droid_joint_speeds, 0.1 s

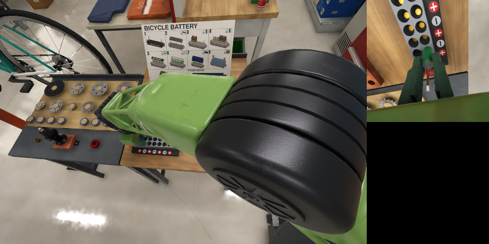R joints -14 48 80 0 51 -26, 970 219 70, 0 0 -100, -64 77 0, 17. Torso joints 560. Camera 595 225 727, 41 -25 -88, -69 -71 -12

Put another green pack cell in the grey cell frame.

[0.00, 0.03, -0.01, 0.00, -0.02, 0.00, 0.90, 0.000]
